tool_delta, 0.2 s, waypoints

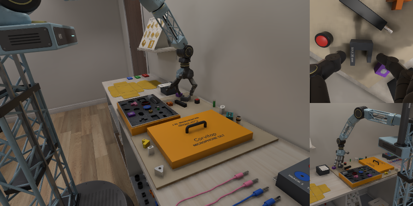R 177 418 1149, -1 100 0, -88 -1 47, 65, tips 0 -45 176, 30 125 157, 0 43 178, -30 123 159. Base. Camera 1242, -3 39 92, 100 9 0

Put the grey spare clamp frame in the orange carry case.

R500500514500500500498t500502500i500500500m500498500r500502498 B500500500
